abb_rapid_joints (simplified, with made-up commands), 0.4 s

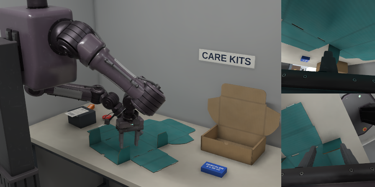R joints 35 39 -68 101 -77 -37 65, 343 -123 101, -4 8 -100, -96 28 7, 59. L joints 9 16 -39 82 -29 -30 20, 481 -35 80, 39 -56 -73, 80 61 -4, 0. Torso joints 911. Base. Camera -514 -1255 832, 60 73 -33, 77 -64 -3
T_ROB_R: MoveAbsJ [35.3,39.2,-67.9,101.1,-77.2,-37.3,64.6], v10, fine, tool0;
T_ROB_R: g_MoveTo 58.6;
T_ROB_L: MoveAbsJ [9.4,16.4,-39.0,82.2,-29.0,-29.7,19.5], v10, fine, tool0;
T_ROB_L: g_MoveTo 0.0;
Set_torso [911.1];
Set_base [0.0,0.0,0.0];

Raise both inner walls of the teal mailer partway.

T_ROB_R: MoveAbsJ [31.8,49.6,-63.5,106.3,-64.7,-35.5,73.8], v150, fine, tool0;
T_ROB_R: g_MoveTo 44.2;
T_ROB_L: MoveAbsJ [-0.3,24.3,-30.0,93.4,-27.2,-36.1,30.5], v300, fine, tool0;
T_ROB_L: g_MoveTo 40.0;
Set_base [-0.2,0.1,0.0];
